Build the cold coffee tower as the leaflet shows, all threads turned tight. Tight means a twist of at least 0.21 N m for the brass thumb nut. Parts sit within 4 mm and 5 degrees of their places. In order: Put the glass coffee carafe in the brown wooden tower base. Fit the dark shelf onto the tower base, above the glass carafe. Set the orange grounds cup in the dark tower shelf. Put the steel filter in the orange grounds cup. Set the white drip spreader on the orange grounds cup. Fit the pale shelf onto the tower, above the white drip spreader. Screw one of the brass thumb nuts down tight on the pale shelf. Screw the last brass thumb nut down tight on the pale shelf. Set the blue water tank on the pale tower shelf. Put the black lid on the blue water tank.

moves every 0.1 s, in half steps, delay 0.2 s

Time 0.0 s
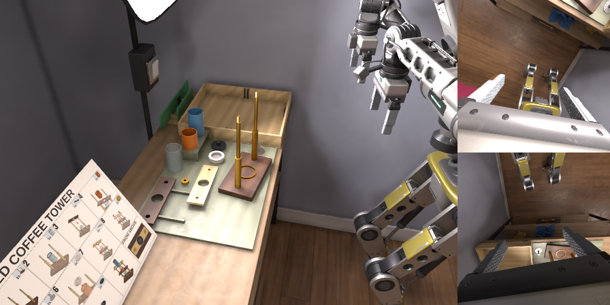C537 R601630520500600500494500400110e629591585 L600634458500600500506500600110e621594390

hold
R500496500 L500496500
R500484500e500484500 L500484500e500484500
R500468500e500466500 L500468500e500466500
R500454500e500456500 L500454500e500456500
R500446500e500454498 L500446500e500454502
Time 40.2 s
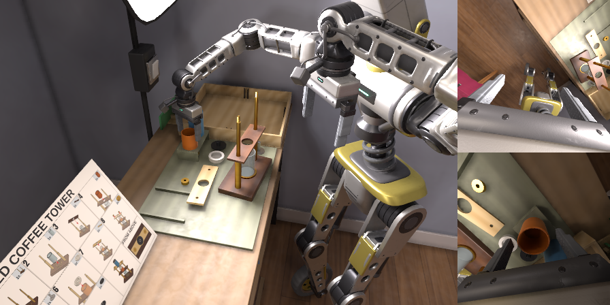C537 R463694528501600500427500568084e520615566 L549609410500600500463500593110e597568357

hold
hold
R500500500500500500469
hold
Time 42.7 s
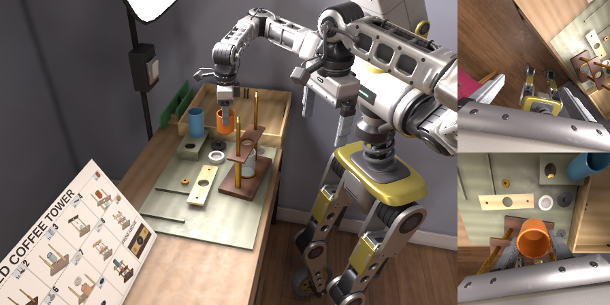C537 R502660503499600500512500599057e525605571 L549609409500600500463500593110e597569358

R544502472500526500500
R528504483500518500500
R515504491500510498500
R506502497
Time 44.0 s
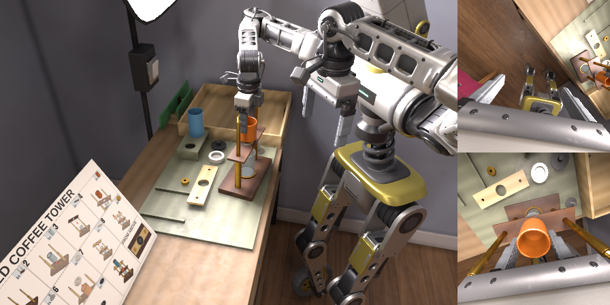C537 R515664495500600499538501592057e522605567 L549609410500600500463500593110e597569358

R500514500
hold
hold
R500502500500500500517
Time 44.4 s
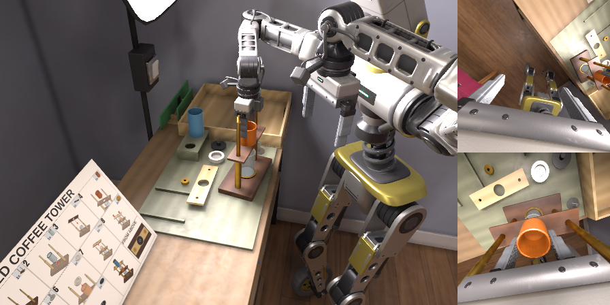C537 R514668495500600499538501592057e521607567 L549609410500600500463500593110e597569358

hold
hold
hold
R500498500
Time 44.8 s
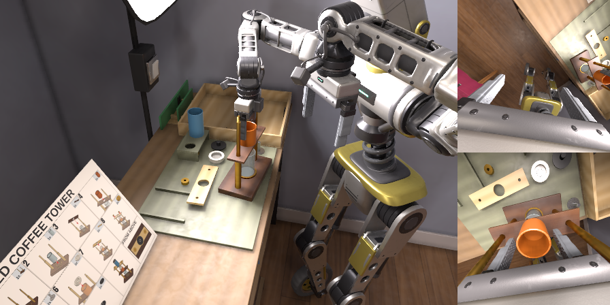C537 R514668495500600499538501592074e521607567 L549609410500600500463500593110e597569358

R500488500
R500476500
R500464500e502484500
R500458500e504476501
R500466500e502486498
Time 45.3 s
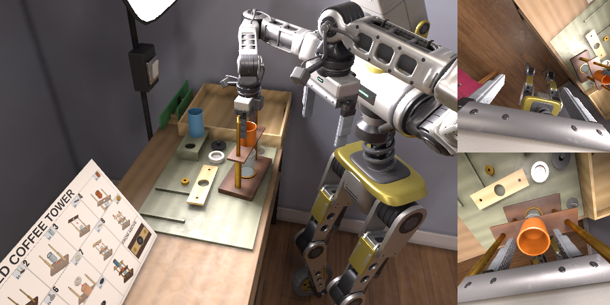C537 R514666495500600499538501592074e521606567 L549609410500600500463500593110e597569358

R500480500e500498500
R500490500e500498500
Re500498498
R500500500
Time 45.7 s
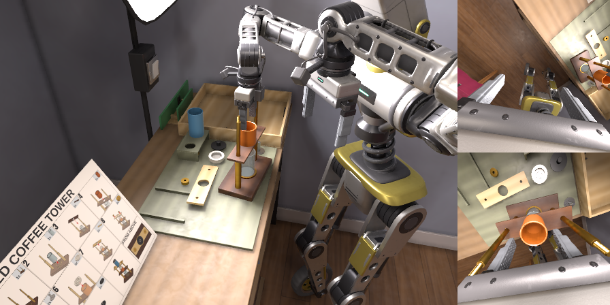C537 R515659495500600499538501592074e522603567 L549609409500600500463500593110e597568357

hold
hold
hold
R490500504500504500460
R480498511500510500460
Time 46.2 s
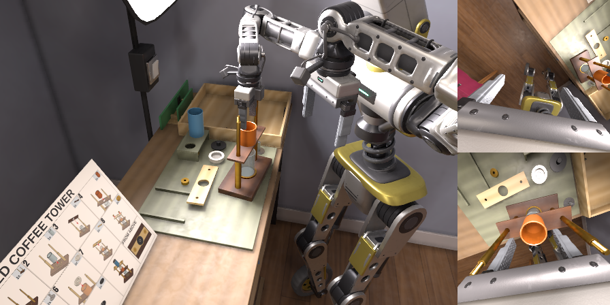C537 R515658495500600499538501592074e522603567 L549609410500600500463500593110e597568357

R463498524500520500460
R452500538500530500489
R451518561502542500500
R458540578502550500500
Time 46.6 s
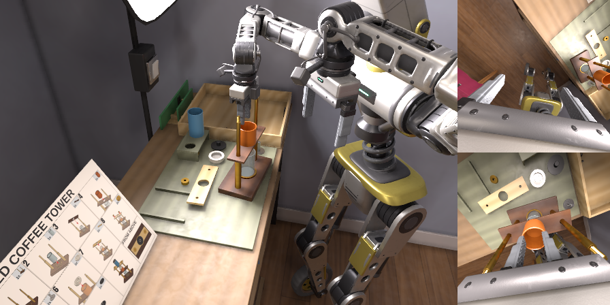C537 R509658499500600499548501588024e525604571 L549609409500600500463500593110e597568357

R476562587500556500500
R496574588500560502500
R522580582502564502500
R543580574502566500500
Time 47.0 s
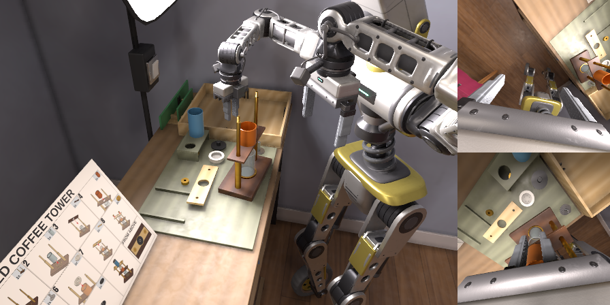C537 R501668515501600499577500563024e537611581 L549609410500600500463500593110e597568357

R562578559502566500500e585520535
R578574542500566500500e577518526
R579562523500560502500e564510518
R571550513502554500500e549504514
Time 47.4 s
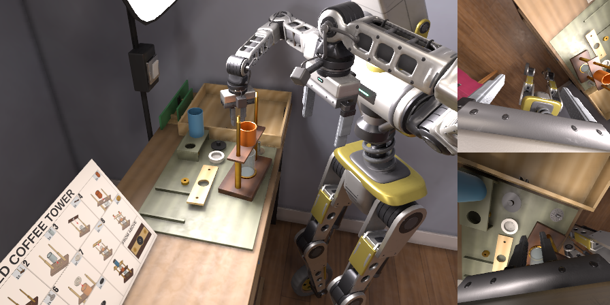C537 R512685530500600500598500519024e554615588 L549609410500600500463500593110e597569357

R554538507500542500500
R539528506500530500500
R525516504500518500500
R512508502500508500500
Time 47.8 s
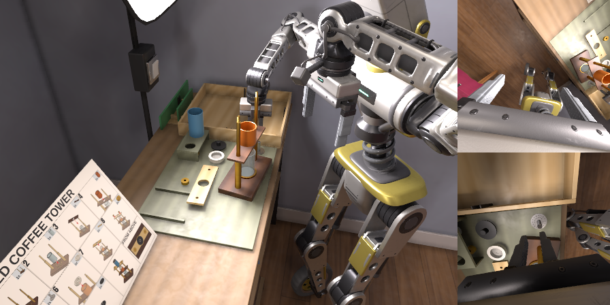C537 R525695533500600500599500483024e563616591 L549609410500600500463500593110e597569357

hold
R502502500500502498500
hold
hold
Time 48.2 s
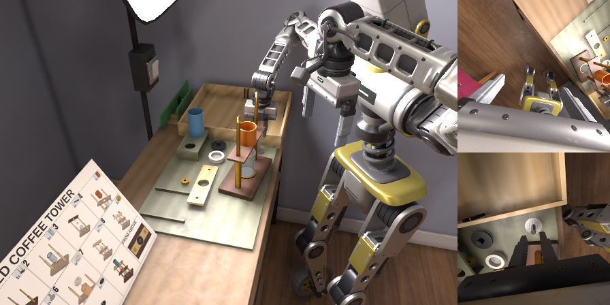C537 R528697533500600500597500478024e563616591 L549609410500600500463500593110e597569357

R498512502
R497526505502498502500
R499540504
R498546502
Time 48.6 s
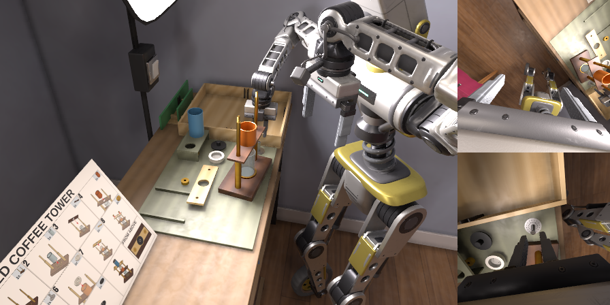C537 R528699534500600500597500477024e562616590 L549609410500600500463500593110e597569357

R500538502
R500524500
R500512500
hold
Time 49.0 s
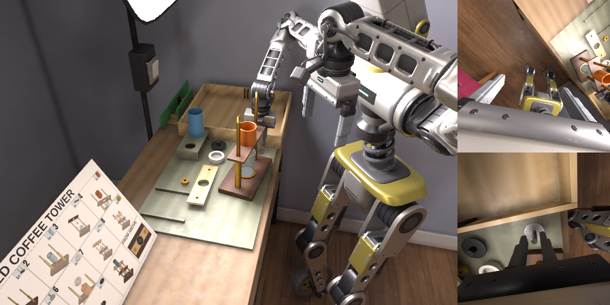C537 R528707534500600501597500478024e556615589 L549609410500600500463500593110e597569357

hold
hold
R500498500500500500476
hold
R500500500
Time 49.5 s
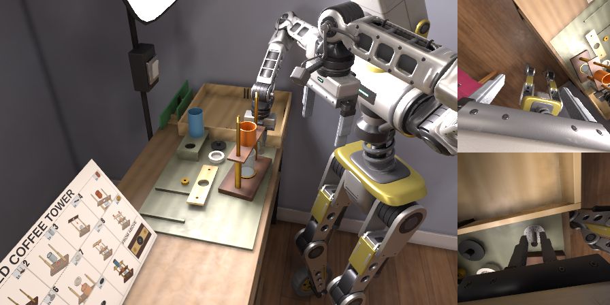C537 R528708534500600501597500478024e555615589 L549609410500600500463500593110e597569357

hold
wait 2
R500488500
R500474500
R492456499500494500500
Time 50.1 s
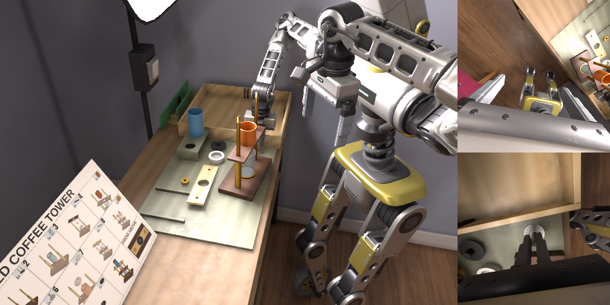C537 R528708534500600501597500478010e556615589 L549609410500600500463500593110e597569357

R484442501500488500500
R472432503500476498500
R458428503500466500500
R443418499500454500500
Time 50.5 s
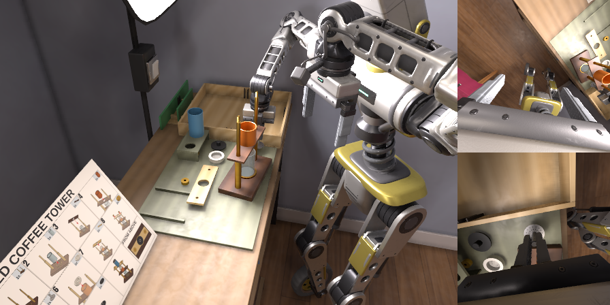C537 R525698534500600500599500484010e562615590 L549609410500600500463500593110e597569357

R436408492500446500500
R440400478500440498500
R449398462500438500500
R467400445500436500500
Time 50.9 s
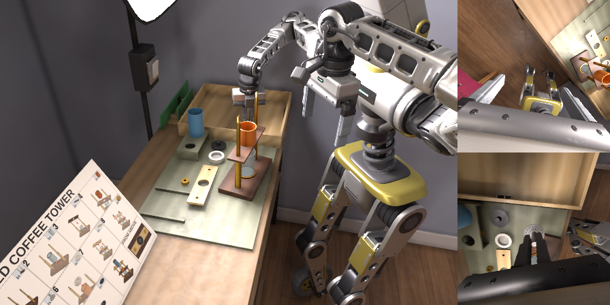C537 R513679533500600500598500519010e556615589 L549609410500600500463500593110e597569357

R484404430500436500500
R498414415500438500500
R509428407500440500500
R517454408500444498500e422464446
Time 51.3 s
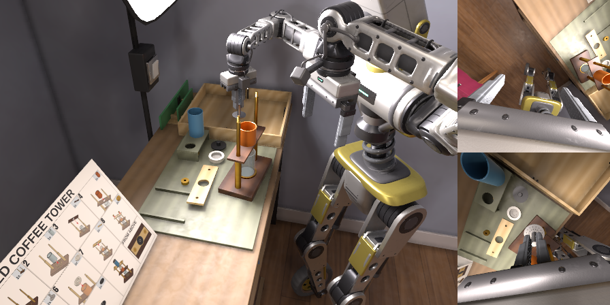C537 R507657520500600500579500562010e539610582 L549609410500600500463500593110e597569358

R522480415500450498500
R519498434498462500500
R514504451498474500500
R509504470498484500500
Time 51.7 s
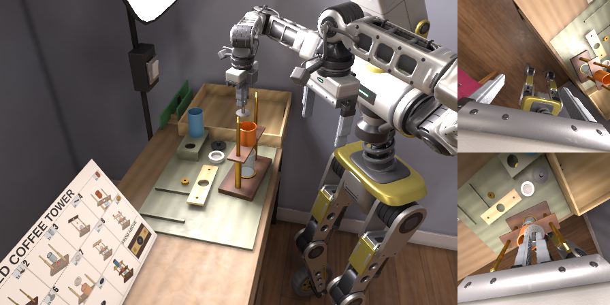C537 R511649503500600501552499586010e527605573 L549609409500600500463500593110e597569358

R505504483500490500500
hold
hold
R500500500
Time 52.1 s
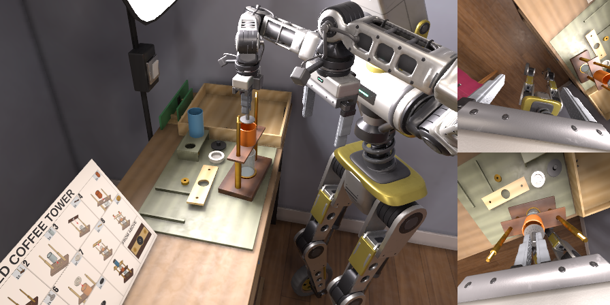C537 R513650496500600500538500593010e521603567 L549609410500600500463500593110e597569358

hold
hold
R502510500
R502520500
R500524500
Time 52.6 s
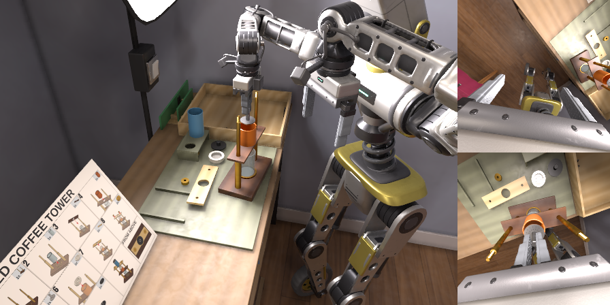C537 R513650496500600500538500592010e521603567 L549609410500600500463500593110e597569357

R500522500
R500526500
R500530500
R500538500
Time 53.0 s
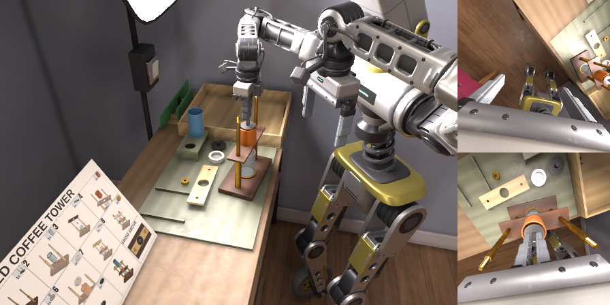C537 R514656496500600500538500592010e521605567 L549609410500600500463500593110e597569357

R500542500498500500500
R500542500
R500536500
R500526500
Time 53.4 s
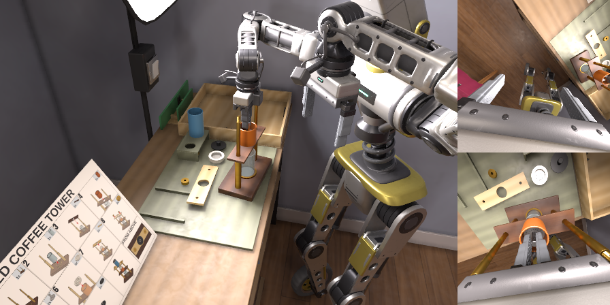C537 R514664496500600500538500592010e521608567 L549609409500600500463500593110e597569357

R500518500
hold
hold
R500502500500500498510
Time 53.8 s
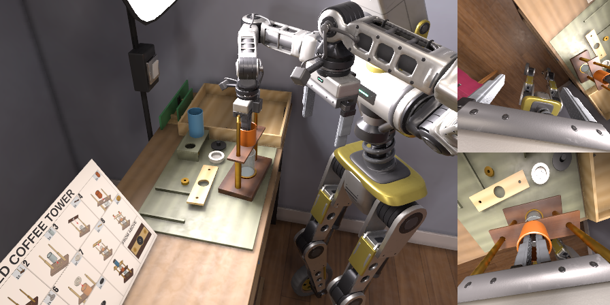C537 R513669496500600500538501592010e521610567 L549609410500600500463500593110e597569357

hold
hold
hold
R500498500
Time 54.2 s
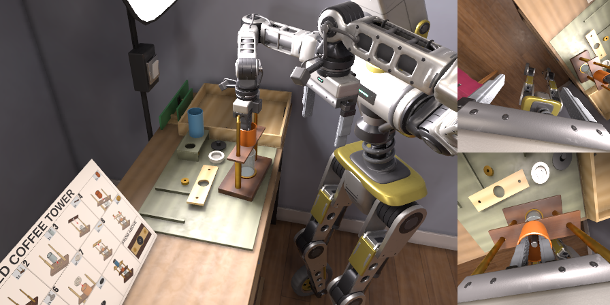C537 R513669496500600499538500592020e521610567 L549609410500600500463500593110e597569357

R500490500
R500480500
R500470500e502482500
R500466500
R500472500
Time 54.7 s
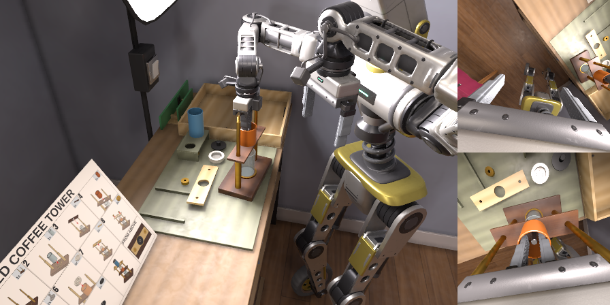C537 R513665496500600499538500592020e521608568 L549609410500600500463500593110e597569358

R500482500
hold
hold
hold
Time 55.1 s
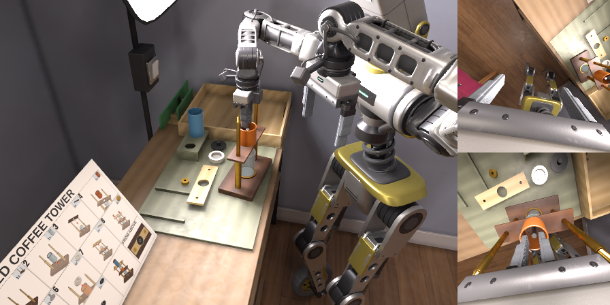C537 R513661496500600499538500592020e522607568 L549609410500600500463500593110e597569358

R490500504500504500540
R480498511500508500540
R465500520500516500540
R454504528500524500526
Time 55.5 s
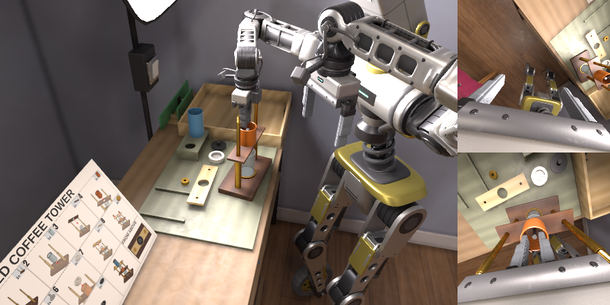C537 R511661497500600499541500591050e522607568 L549609409500600500463500593110e597569358

R451522532502530500500
R455544536502534502500
R460572539500542502500
R465592544500548500500
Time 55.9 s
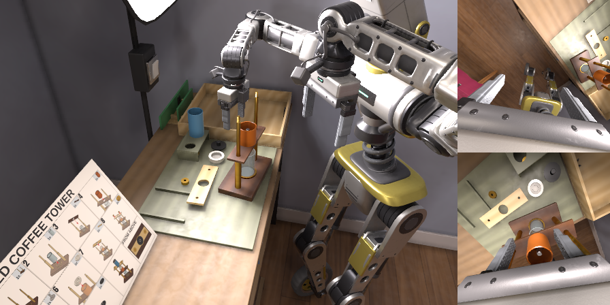C537 R502666503500600500559500581076e525609571 L549609409500600500463500593110e597569358

R465604546500550500500
R465604546500550502500
R466594542500546502500e502514502
R472582537500540502500e497512496
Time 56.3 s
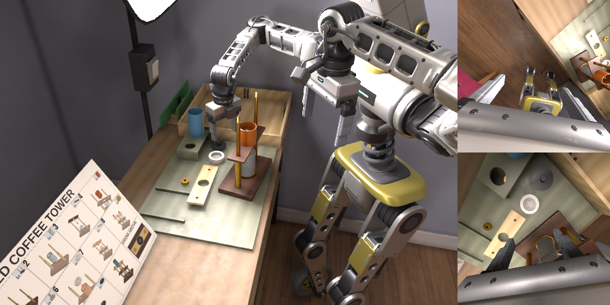C537 R494687513500600500584500554076e528615574 L549609410500600500463500593110e597569358

R478564528500532502500e495510495
R485548521500522500500
R490526512500514500500
R495514505500508500500
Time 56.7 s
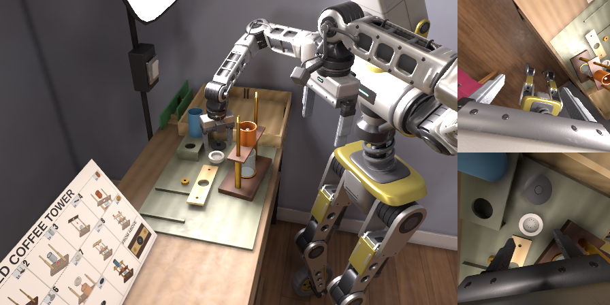C537 R489701519500600500595500532076e527617573 L549609410500600500463500593110e597568357

R496506503
hold
hold
hold
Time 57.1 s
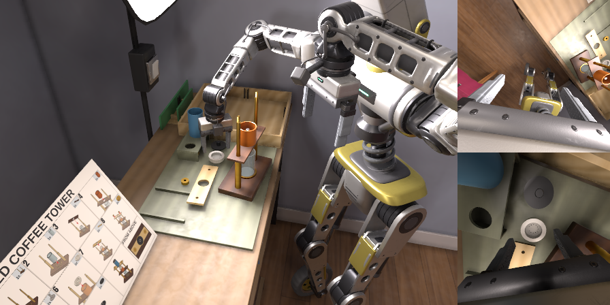C537 R488703520500600500596500529076e527618573 L549609410500600500463500593110e597569357

R500510500
R500524502
R500538502
R498544502
R500536500
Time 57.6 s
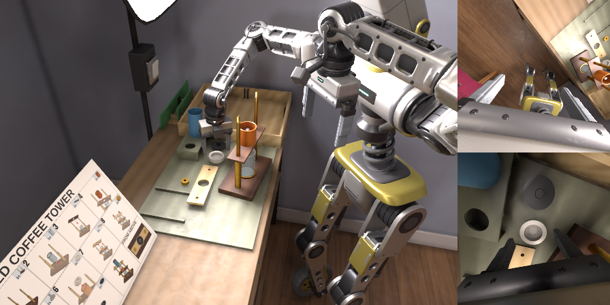C537 R488707520500600500596500529076e526619572 L549609410500600500463500593110e597569357

R498522500
hold
R500502500
hold
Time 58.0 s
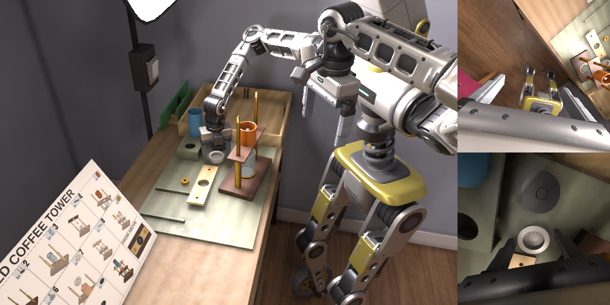C537 R488714521500600500596500529076e524621570 L549609410500600500463500593110e597569357

hold
R500500500500500500477
hold
hold
hold
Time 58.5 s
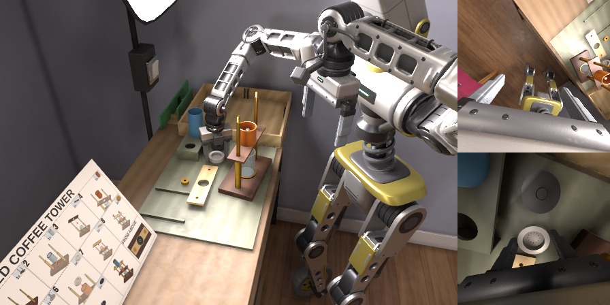C537 R488714521500600500596500529056e524621570 L549609410500600500463500593110e597569357

hold
R500500500500500500497
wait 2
R500488500500500500495
R502474498500498500500
R503450495500494500500
R509428490500486500500
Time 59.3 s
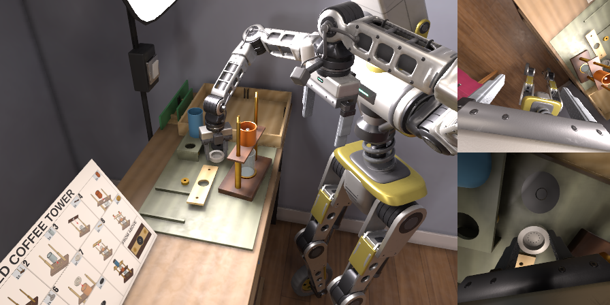C537 R488712521500600500596500529056e525621570 L549609410500600500463500593110e597569357

R517408483500474500500
R524394474500464500500
R528386471500460500500
R528384471500458498500
